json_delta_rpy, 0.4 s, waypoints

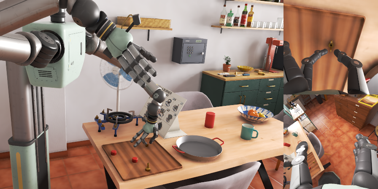R 497 -412 641, 79 9 -60, -4 -98 -19, 126, tips 0 -75 145, 23 74 147, 0 74 147, -23 74 147. L 483 282 42, -9 14 -99, 84 55 1, 16, tips 0 18 145, 23 -102 129, 0 -16 146, -23 -103 129. Base. Camera 538 -1171 789, -7 95 -29, 99 10 6

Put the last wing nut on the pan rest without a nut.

{"right": {"position": {"x": 0.1, "y": 0.0, "z": 0.0}, "rotation": {"roll": 0.0, "pitch": -0.1, "yaw": 0.0}}, "left": {"position": {"x": 0.1, "y": -0.1, "z": -14.2}, "rotation": {"roll": 0.0, "pitch": -0.1, "yaw": -0.1}, "grip": 0.06, "thumb": {"thumb_x": 0.0, "thumb_y": -5.1, "thumb_z": 0.0}, "index": {"index_x": 0.0, "index_y": -0.1, "index_z": -0.1}, "middle": {"middle_x": 0.0, "middle_y": 4.0, "middle_z": 0.0}, "ring": {"ring_x": 0.0, "ring_y": 0.7, "ring_z": 0.7}}}
